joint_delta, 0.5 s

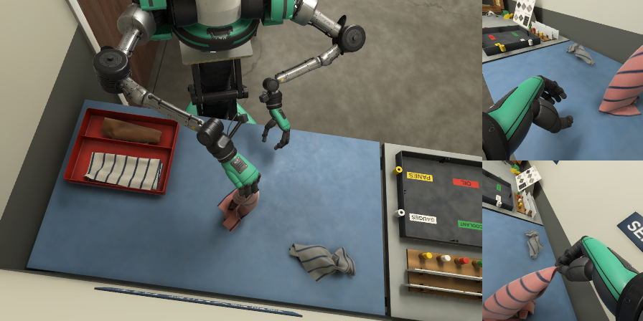R joints 104 29 -97 80 79 -39 26, 640 0 1145, 24 16 -96, 78 55 29, 0, tips 14 46 124, 22 51 126, 4 49 125, -13 47 122, -27 49 109. L joints 58 62 -94 135 -1 -77 150, 427 145 935, 49 -44 -75, -68 -73 -1, 39, tips 15 -20 124, 21 -74 125, 4 -74 125, -13 -75 121, -28 -76 109. Torso joints 326. Base. Camera 896 -146 2083, -34 13 -93, 19 98 7

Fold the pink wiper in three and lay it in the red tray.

R576491484581329387803500t503518492i498488495m500495497r500500500l500500500 L513475503509494457537499t500500500i500500500m500500500r500501500l500500500 B500500500
